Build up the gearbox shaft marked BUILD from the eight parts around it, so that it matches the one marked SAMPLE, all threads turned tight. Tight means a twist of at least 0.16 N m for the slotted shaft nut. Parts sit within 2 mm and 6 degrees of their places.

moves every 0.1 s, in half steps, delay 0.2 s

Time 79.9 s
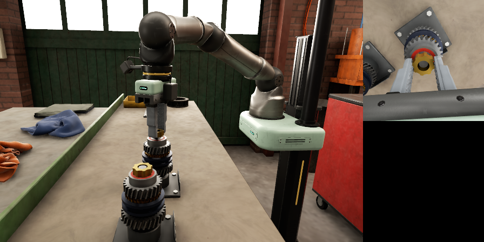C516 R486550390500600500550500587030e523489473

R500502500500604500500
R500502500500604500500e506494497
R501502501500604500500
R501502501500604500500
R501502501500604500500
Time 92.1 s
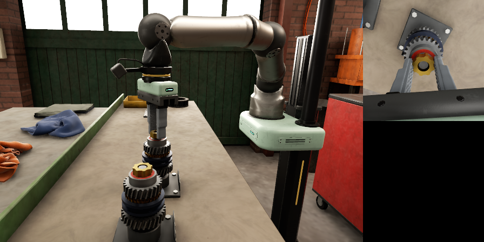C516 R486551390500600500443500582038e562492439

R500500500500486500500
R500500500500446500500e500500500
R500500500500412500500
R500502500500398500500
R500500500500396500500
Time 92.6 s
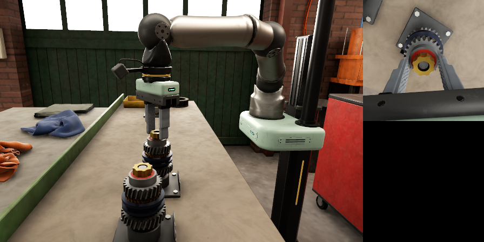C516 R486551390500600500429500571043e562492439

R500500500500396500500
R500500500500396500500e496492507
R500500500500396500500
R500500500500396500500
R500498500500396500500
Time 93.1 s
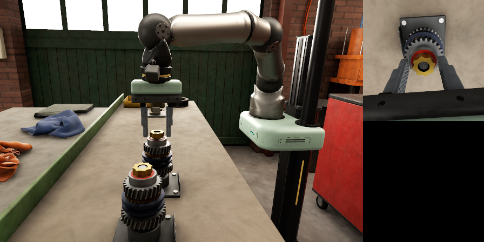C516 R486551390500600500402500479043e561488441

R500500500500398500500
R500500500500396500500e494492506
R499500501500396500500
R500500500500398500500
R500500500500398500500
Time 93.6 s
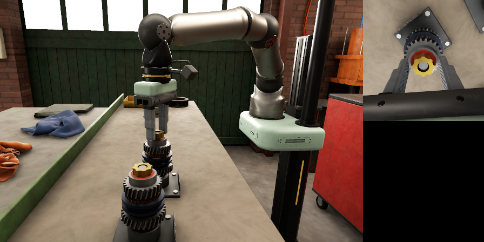C516 R486551390500600500464500407043e559485444

R500500500500396500500
R500500500500396500500e493494507
R500498500500396500500
R500500500500396500500
R499500501500396500500
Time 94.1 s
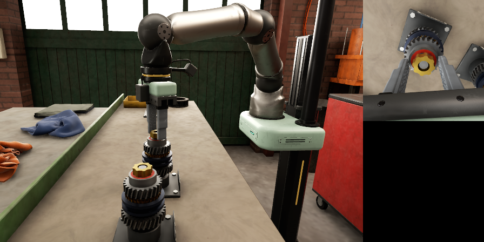C516 R486551390500600500559500419043e556483446

R500500500500398500500
R501498499500398500500e494494508
R500500500500396500500
R500502500500396500500
R499500501500396500500
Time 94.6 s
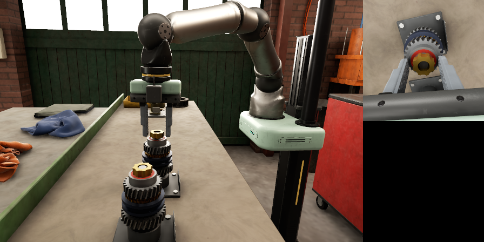C516 R486551390500600500600500505043e553480449

R500498500499396501500
R501500499499396501500
R500500500500398500500e493498507
R500500500500398500500
R500500500500396500500
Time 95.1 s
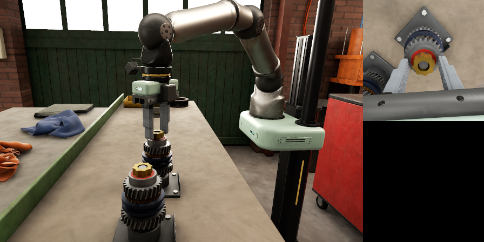C516 R486551390500600500549500587043e550478453

R500500500500396500500
R500500500500396500500
R500500500500410500500
R500500500500450500500
hold
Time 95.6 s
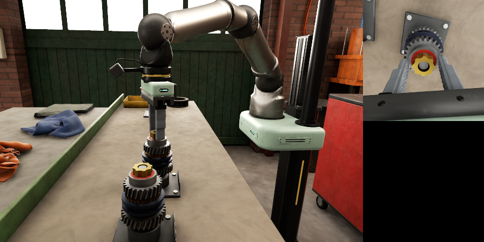C516 R486551390500600500453500589043e546478456

R500500500499498501500
R500500500499500501460
R500498500500500500460
R500498500500500500490
R500498500500500500490
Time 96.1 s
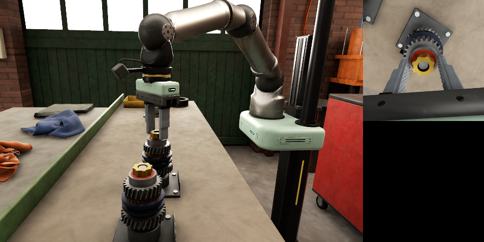C516 R486551390500600500435500576031e545477457

R500500500500514500490
R500500500500554500500
R500500500500590500500
R500500500500602500500
R500500500500602500500
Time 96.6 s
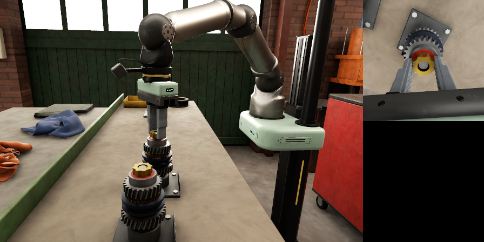C516 R486551390500600500450500587031e546478457

R500500500500604500500
R500500500500604500500e516506484
R500500500500604500500
R500500500500604500500
R500500500500604500500
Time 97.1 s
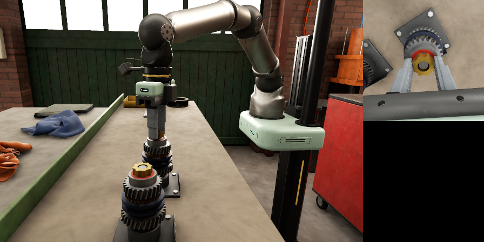C516 R486551390500600500545500589031e549478453

R500500500500604500500
R500500500500604500500e516508484
R500500500500604500500
R500500500500604500500
R500500500500602500500
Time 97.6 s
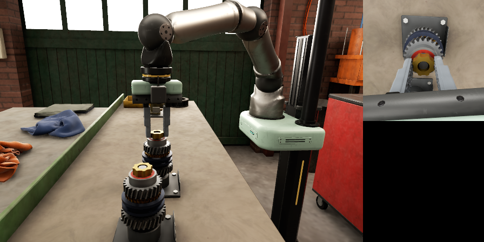C516 R486551390500600500600500501031e553480449

R500500500500604500500
R500500500500604500500
R500500500500604500500e514512486
R500500500500604500500
R500500500500604500500
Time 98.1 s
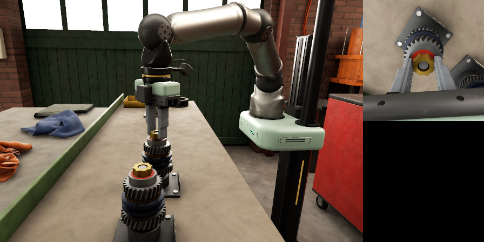C516 R486551390500600500563500422031e555482447

R500500500500604500500
R500500500500604500500
R500500500500602500500e510512487
R500500500500602500500
R500500500500604500500
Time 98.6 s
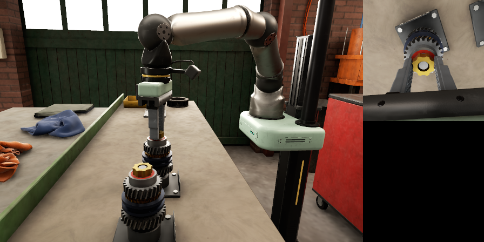C516 R486551390500600500469500405031e558485444

R500500500500606500500
R500500500500604500500
R500500500500604500500e508516489
R500500500500604500500
R500500500500604500500
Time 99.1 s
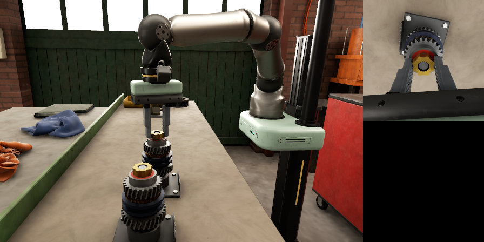C516 R486551390500600500403500474031e560487442

R500500500500604500500
R500500500500604500500
R500500500500590500500e506516489
R500500500500550500500
hold
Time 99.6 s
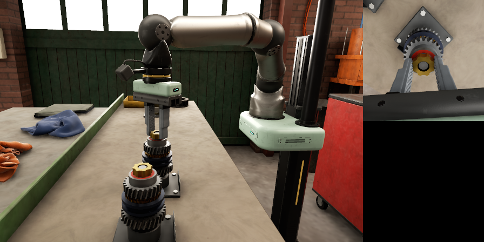C516 R486551390500600500426500568031e562490439

hold
R500500500500500500513
hold
hold
hold
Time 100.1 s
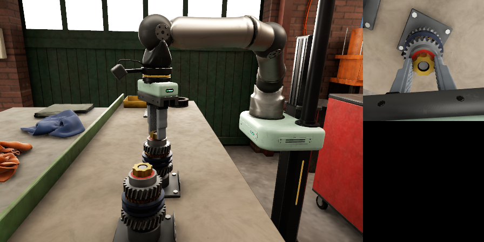C516 R486551390500600500443500582038e563492438

hold
R500500500500468500500
R500500500500426500500
R500500500500402500500
R500500500500396500500e494492506
R500500500500396500500
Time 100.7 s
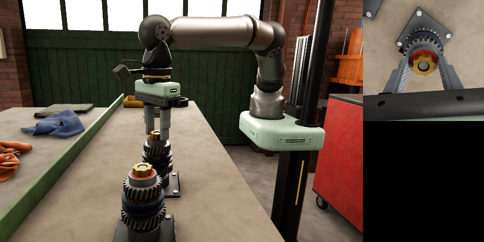C516 R486551390500600500423500564044e562491439

R500500500500396500500
R500498500500396500500
R500500500500396500500e494492506
R499500501500398500500
R500500500500398500500
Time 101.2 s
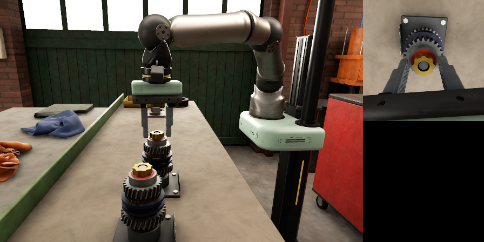C516 R486551390500600500408500460044e560488442

R500498500500396500500
R500500500500396500500
R499500501500396500500e493494507
R500500500500396500500
R501500499500396500500
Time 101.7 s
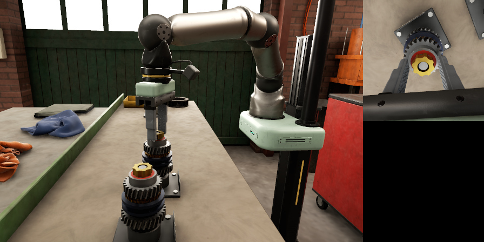C516 R486551390500600500473500404044e558485444

R499500501500396500500
R499500501500396500500
R501500499500398500500
R500500500500398500500e496494507
R500500500500396500500
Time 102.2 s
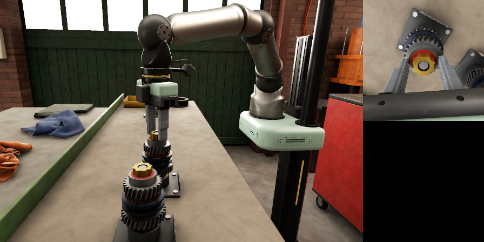C516 R486551390500600500567500426044e555482447

R500500500500396500500
R500498500499396501500
R500500500499396501500
R500500500500396500500
R500500500500396500500e492498508
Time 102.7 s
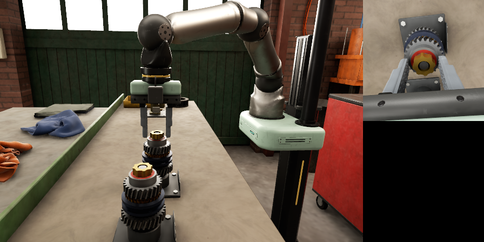C516 R486551390500600500599500516044e553480450

R500500500500396500500
R501500499500396500500
R499500501500398500500
R500500500500398500500
R500500500500396500500
